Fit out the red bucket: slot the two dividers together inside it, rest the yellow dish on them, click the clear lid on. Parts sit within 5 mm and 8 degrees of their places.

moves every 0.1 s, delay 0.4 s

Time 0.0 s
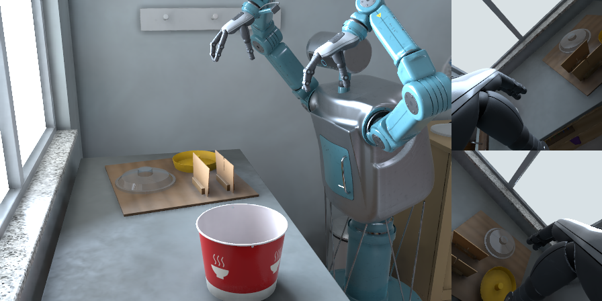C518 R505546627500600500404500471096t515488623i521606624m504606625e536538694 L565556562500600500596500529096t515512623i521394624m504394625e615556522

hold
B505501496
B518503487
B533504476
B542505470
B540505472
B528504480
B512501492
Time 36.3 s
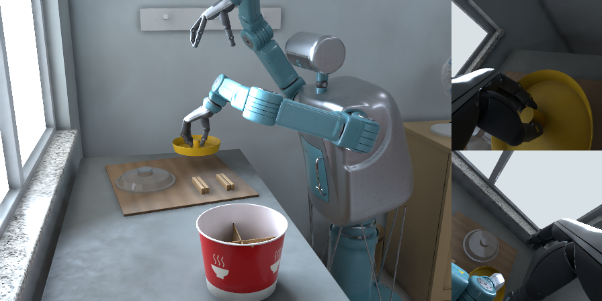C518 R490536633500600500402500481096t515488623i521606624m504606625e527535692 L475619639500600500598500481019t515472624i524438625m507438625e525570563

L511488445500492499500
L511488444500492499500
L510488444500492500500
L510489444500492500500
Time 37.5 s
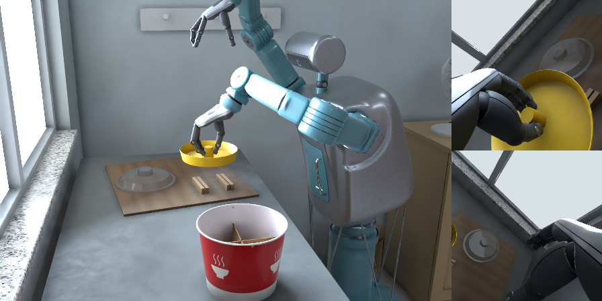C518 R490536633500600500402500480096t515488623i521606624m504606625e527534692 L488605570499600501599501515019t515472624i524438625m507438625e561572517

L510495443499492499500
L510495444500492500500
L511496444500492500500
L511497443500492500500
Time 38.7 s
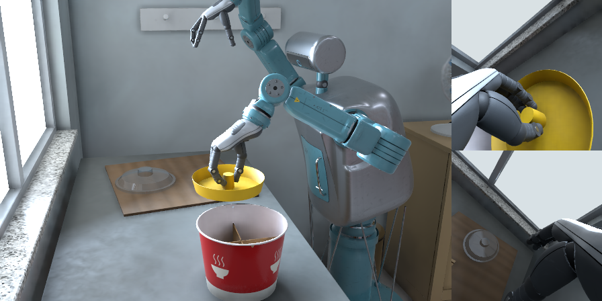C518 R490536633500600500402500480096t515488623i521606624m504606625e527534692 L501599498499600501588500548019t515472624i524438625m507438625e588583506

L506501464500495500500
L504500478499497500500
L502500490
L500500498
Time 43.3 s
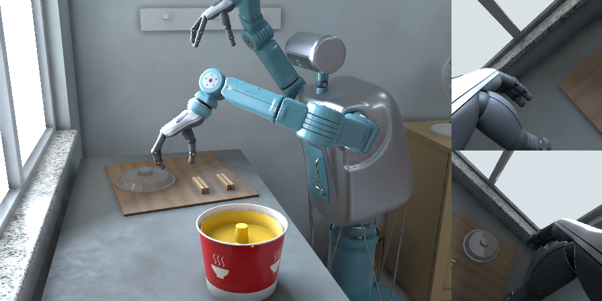C518 R490536633500600500402500480096t515488623i521606624m504606625e527534692 L464604549500600500594500533064t515493625i524414625m507414625e549572525

L474511549500506501500
L475512548500505501500
L475512548500505500500
L475513548500506500500
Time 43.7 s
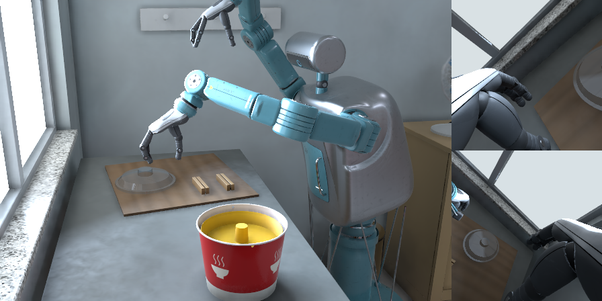C518 R490536633500600500402500480096t515488623i521606624m504606625e527534692 L453608570500600500597500525064t515493625i524414625m507414625e536573539

L477513545500505501500
L482510535500504501500
L487506525500503501500
L493504513
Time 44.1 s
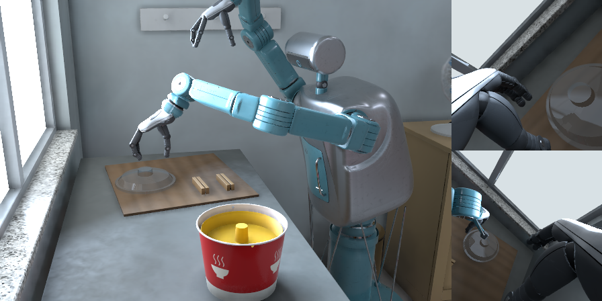C518 R490536633500600500402500480096t515488623i521606624m504606625e527534692 L443613590501600500598499517064t515493625i524414625m507414625e526575556

hold
hold
hold
hold
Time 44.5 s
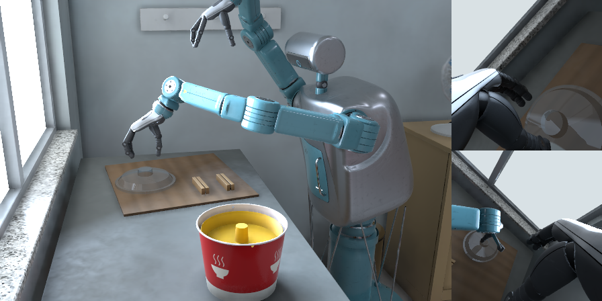C518 R490536633500600500402500480096t515488623i521606624m504606625e527534692 L436617604500600500599500512064t515493625i524414625m507414625e522579569

L500509500t500495500i500504500m500504500e500500498
L500519500
L501525499
L501526499
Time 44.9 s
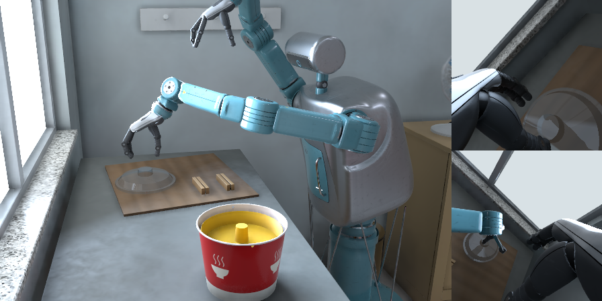C518 R490536633500600500402500480096t515488623i521606624m504606625e527534692 L435617604500600500599500512064t515493625i524414625m507414625e522579569

L501522499t500494499i499504500m500504499
L500516500t500499500i500501500m500501500
L500509500
L500503500
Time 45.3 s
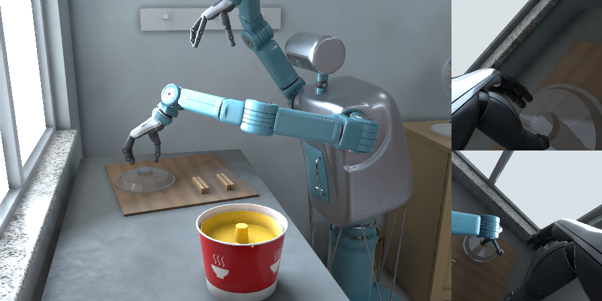C518 R490536633500600500402500480096t515488623i521606624m504606625e527534692 L436625604500600500599500512056t515489625i524418625m507418626e522582567

Li500499500
Lt500498500i500503500m500503500
Lt500495500i500505500m500505500
Li500505500m500505500
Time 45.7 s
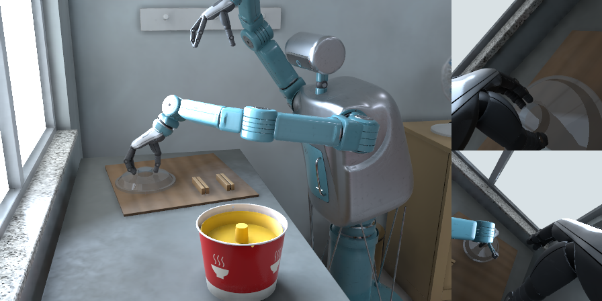C518 R490536633500600500402500480096t515488623i521606624m504606625e527534692 L436630604500600500599500512053t515487624i524419625m507419625e521584566

Lt500495500i500505500m500505500
Lt500496500i500505500m500505500
Lt500496500i500505500m500505500
Lt500499500i500501500m500501500
Lt501495499i499501500m500502499
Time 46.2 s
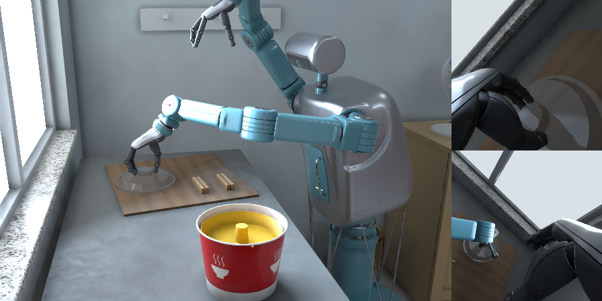C518 R490536633500600500402500480096t515488623i521606624m504606625e527534692 L436630604500600500599500512045t515483625i524424625m507424625e521584566

Lt501490498i499502499m500503498
Lt501488498i499504499m499505498
Lt500490498i500505499
Lt500490498i500506499m500506499
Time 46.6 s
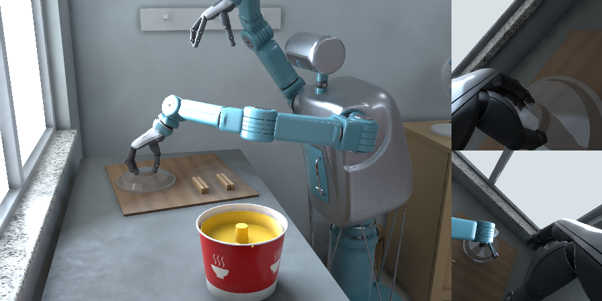C518 R490536633500600500402500480096t515488623i521606624m504606625e527534692 L436630604500600500599500512042t515483625i524427626m507426626e521584566

hold
hold
L500488500
L500477500
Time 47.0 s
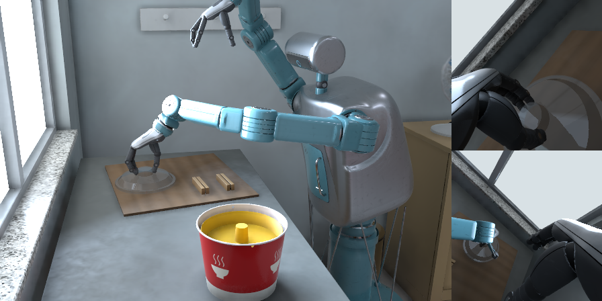C518 R490536633500600500402500480096t515488623i521606624m504606625e527534692 L436630604500600500599500512040t515481624i524426625m506426625e521584566

L500472500
L500476500
L500485500
hold
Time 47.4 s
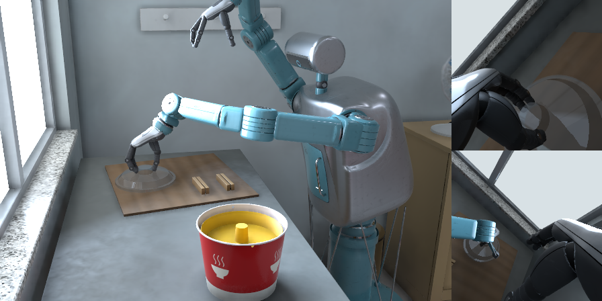C518 R490536633500600500402500480096t515488623i521606624m504606625e527534692 L436626604500600500599500512040t515481624i524427625m507427625e522582566

hold
hold
L505496489500499500500
L511491477500498500500e508489475
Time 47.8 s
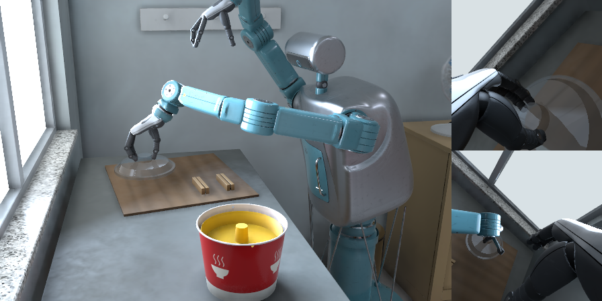C518 R490536633500600500402500480096t515488623i521606624m504606625e527534692 L436619604500600500599500512040t515481624i524427625m507427625e522579568

L518485465500496500500
L523483458500495500500
L525482453500494500500
L525482451500494499500
L526482451500495499500e527491461
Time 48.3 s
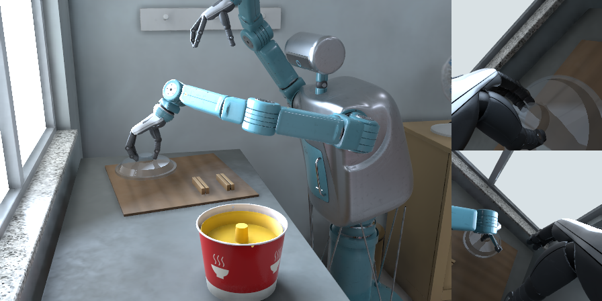C518 R490536633500600500402500480096t515488623i521606624m504606625e527534692 L439617597499600499599501514040t515481624i524427625m507427625e525576559

L526484451500495499500e528492464
L526485450500494500500e528494467
L525486450500494500500
L526486450500494500500
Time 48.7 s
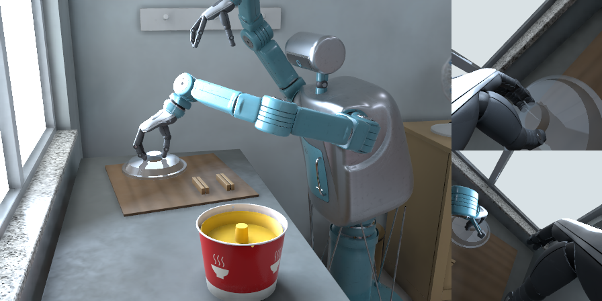C518 R490536633500600500402500480096t515488623i521606624m504606625e527534692 L449609578499600499598501522040t515481624i524427625m507427625e535572540

L526487450500495499500
L526489450500495499500
L526490450500494499500e531502479
L526490450500494500500e530502481
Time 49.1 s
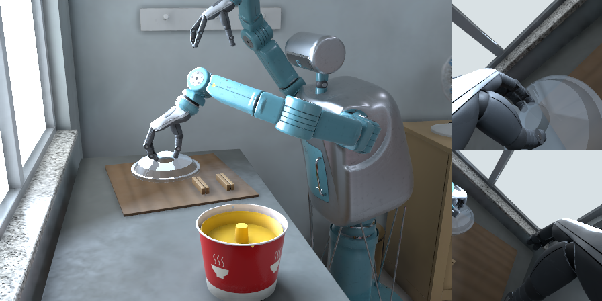C518 R490536633500600500402500480096t515488623i521606624m504606625e527534692 L460603557499600500595501530040t515481624i524427625m507427625e548571527

L526491450499494500500e530504483
L526493449499494500500e528505485
L526494449500494499500
L527494448500495499500
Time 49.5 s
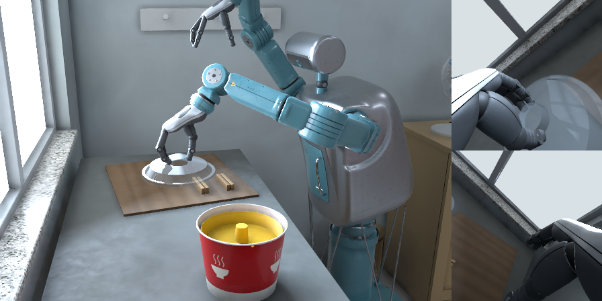C518 R490536633500600500402500480096t515488623i521606624m504606625e527534692 L471598536499600500593501538040t515481624i524427625m507427625e560573517

L527496449499495500500
L526497449499494500500
L526498449500494500500
L527499449500494500500
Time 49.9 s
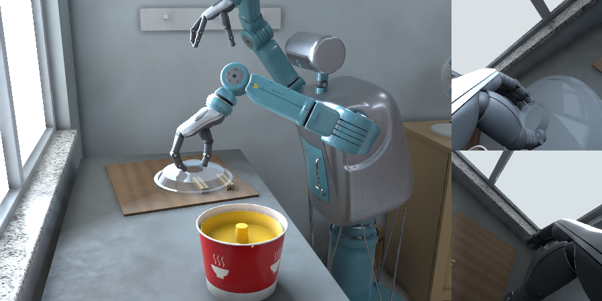C518 R490536633500600500402500480096t515488623i521606624m504606625e527534692 L482595514500600500589500545040t515481624i524427625m507427625e572575511

L527500449499494500500e517503496
L526501450499494500500
L524501453500495500500
L519502462500496500500
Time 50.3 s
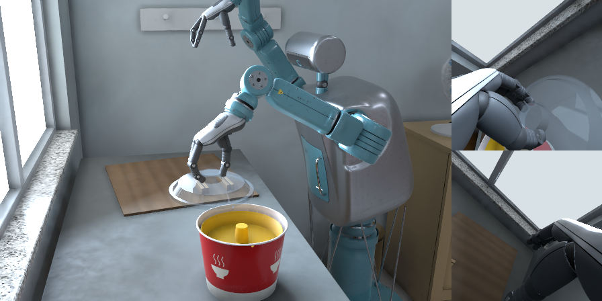C518 R490536633500600500402500480096t515488623i521606624m504606625e527534692 L493594492499600499585501552040t515481624i524427625m507427625e580579508

L514501474499497500500
L507500487
L502500495
hold
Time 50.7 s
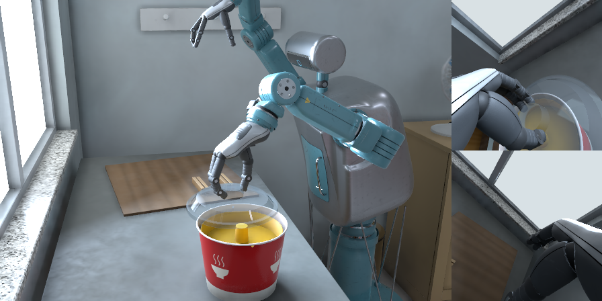C518 R490536633500600500402500480096t515488623i521606624m504606625e527534692 L504594472499600500581501559040t515481624i524427625m507427625e584580507

hold
L500500501
hold
hold
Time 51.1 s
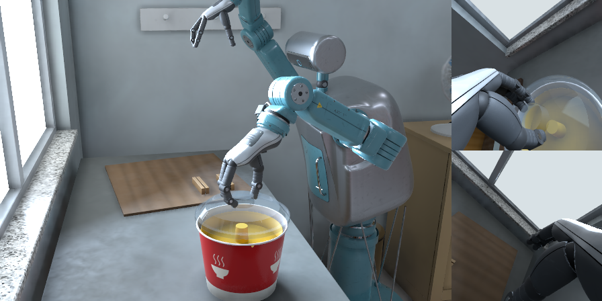C518 R490536633500600500402500480096t515488623i521606624m504606625e527534692 L507595467499600499580501560040t515481624i524427625m507427625e585580507

L500505500
L500510501
L500511501
L500510500
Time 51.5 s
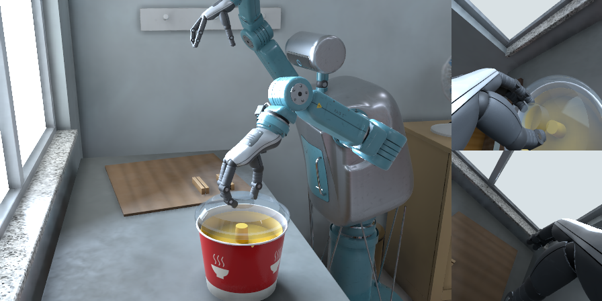C518 R490536633500600500402500480096t515488623i521606624m504606625e527534692 L507595467499600498580501560040t515481624i524427625m507427625e585581507

L500510500
L500511500
L500514499500500499500t502490499
L500518499
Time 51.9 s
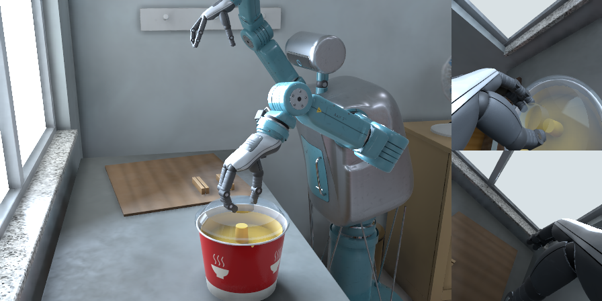C518 R490536633500600500402500480096t515488623i521606624m504606625e527534692 L507598467499600498580502560040t515481624i524427625m507427625e586583507

hold
hold
hold
L500511498
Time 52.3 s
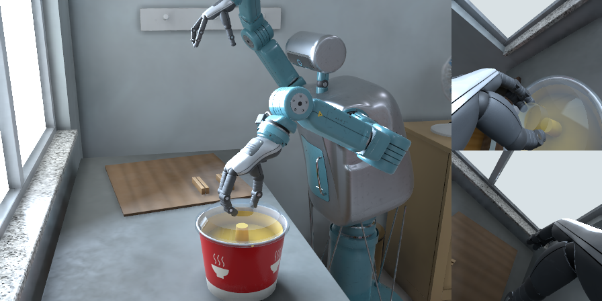C518 R490536633500600500402500480096t515488623i521606624m504606625e527534692 L507599467498600498580503560039t514481624i524427625m507427625e587583506

L500506498
L500500499
L500496499
L500495500t501489499
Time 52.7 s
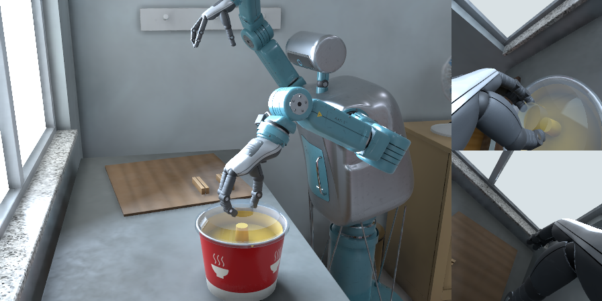C518 R490536633500600500402500480096t515488623i521606624m504606625e527534693 L507600467499600498580502560039t514481624i524427625m506426625e587583506

hold
hold
hold
hold
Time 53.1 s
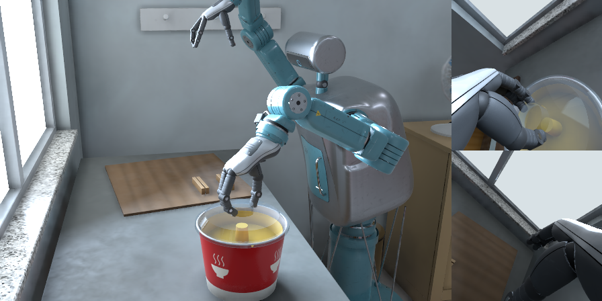C518 R490536633500600500402500481096t515488623i521606624m504606625e527534692 L506599467500600498580501560040t516481624i524427625m507427625e586583507

hold
L500502500
L500504500t499492499i499504500m500504499
Lt500497500i500501500m500501500
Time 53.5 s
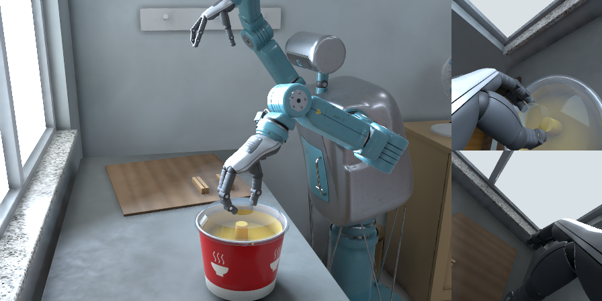C518 R490536633500600500402500480096t515488623i521606624m504606625e527534692 L507598467500600498580501560040t515481625i524427625m507427625e586582507

L500501500t500501500i500499500m500499500
Lt501501500i500499500m500499500
Lt500502500i500498500m500498500
Lt500503500i500498500m500498500
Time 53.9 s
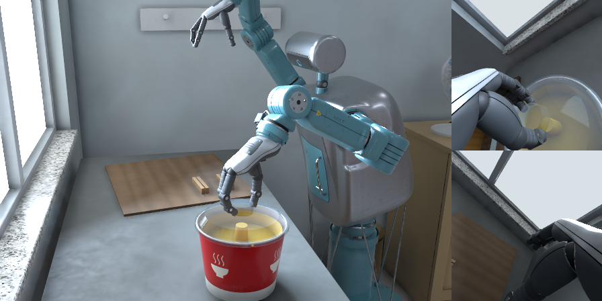C518 R490536633500600500402500480096t515488623i521606624m504606625e527534692 L506599467500600498580501560040t515482625i524427625m507426626e586583507

Lt500506500i500494500m500494500
Lt500505500
Lt500503500
hold
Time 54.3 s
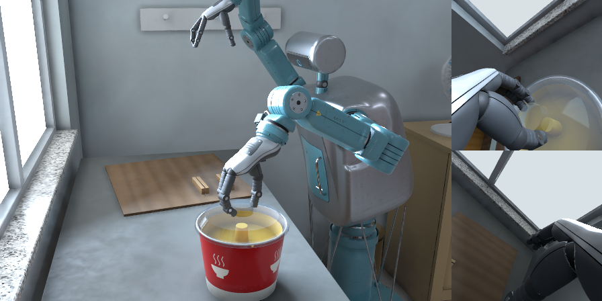C518 R490536633500600500402500480096t515488623i521606624m504606625e527534692 L507599467500600498580501560045t515484625i524424625m507424626e586583507

L500499500t500501500i499498500m500498500
L500489500t500506500i499492500m500493500
L500477500t500510500i500489500m500490500
L500466500e488480506
L500460500
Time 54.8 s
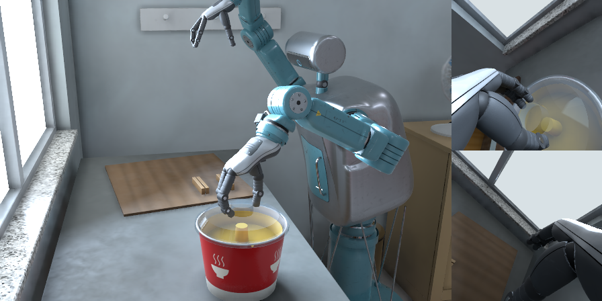C518 R490536633500600500402500480096t515488623i521606624m504606625e527534692 L507599467500600498580501560054t515488625i524419625m507419626e586583507

L500464500i500499500
L499474500
L500486500
hold
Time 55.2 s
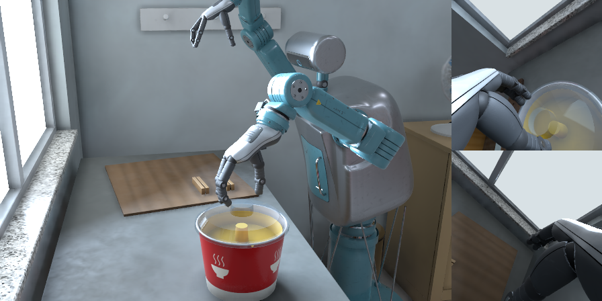C518 R490536633500600500402500480096t515488623i521606624m504606625e527534692 L507589467500600498580501560073t515497625i524409625m507409626e581576509

hold
hold
hold
hold
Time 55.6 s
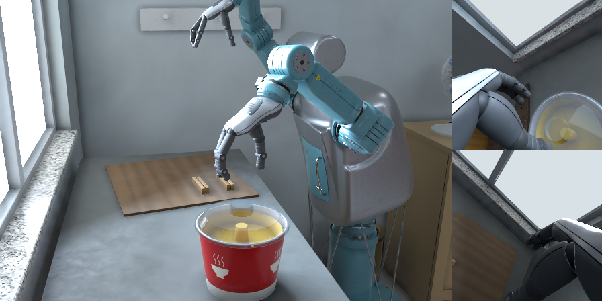C518 R490536633500600500402500480096t515488623i521606624m504606625e527534692 L507579467500600498580501560075t515498625i524408625m507409626e578572511

hold
hold
hold
hold
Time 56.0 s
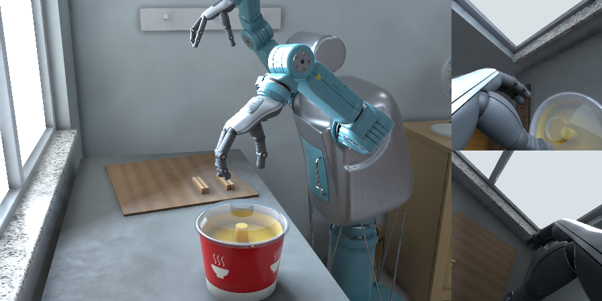C518 R490536633500600500402500480096t515488623i521606624m504606625e527534692 L507579467500600498580501560075t515498625i524408625m507409626e578572511

hold
hold
hold
hold
